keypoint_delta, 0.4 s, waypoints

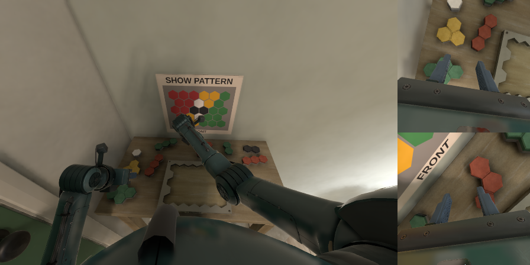R -13 553 507, 27 90 34, 79 0 -61, 51. L -273 490 283, 1 85 53, 100 0 -3, 51. Base. Head -11 44. Camera 606, 0 69 72, 100 0 0

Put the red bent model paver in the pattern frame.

R557505475503499500502498498 B500500500
